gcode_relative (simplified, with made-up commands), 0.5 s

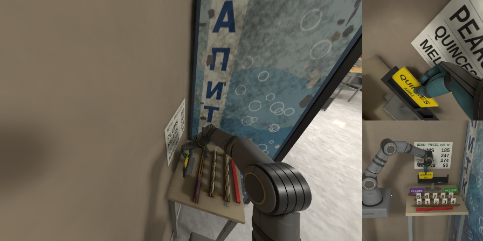R 456 278 165, 4 1 -100, -4 100 1, 2, tips 13 31 105, 18 45 106, 4 45 106. Base. Camera 24 184 709, 79 23 -57, 28 -96 0

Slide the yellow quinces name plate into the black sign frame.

G91 G1 X-0.9 Y-0.3 Z-21.7 A0.0 B0.0 C0.0 S0.0
M100 (index) 0.0 1.0 0.5
M100 (middle) -0.2 1.2 0.7
